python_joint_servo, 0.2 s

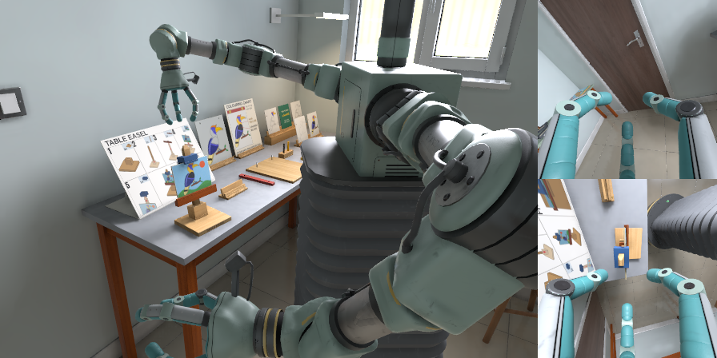R joints 101 41 -89 61 -126 135 44, 568 -331 1138, -14 13 -98, -31 94 17, 63, tips 0 -39 147, 34 20 147, -34 19 147. L joints -44 103 -17 123 -55 -68 -98, 448 418 1019, 97 -22 -13, -22 -98 0, 51, tips 0 34 147, 29 -16 146, -29 -17 147. Torso joints 430. Base. Camera 301 804 1405, -2 -92 -39, -100 1 1
right.servo_j([1.770, 0.710, -1.550, 1.069, -2.207, 2.348, 0.775])
right.gripper.move(0.063)
right.move_thumb(0.000, -0.039, 0.147)
right.move_index(0.034, 0.020, 0.147)
right.move_middle(-0.034, 0.019, 0.147)
left.servo_j([-0.761, 1.801, -0.299, 2.142, -0.957, -1.195, -1.718])
left.gripper.move(0.051)
left.move_thumb(0.000, 0.034, 0.147)
left.move_index(0.029, -0.016, 0.146)
left.move_middle(-0.029, -0.017, 0.147)
torso.move(0.430)
base.move(0.000, 0.000, 0.000)

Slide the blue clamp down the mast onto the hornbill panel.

finish()
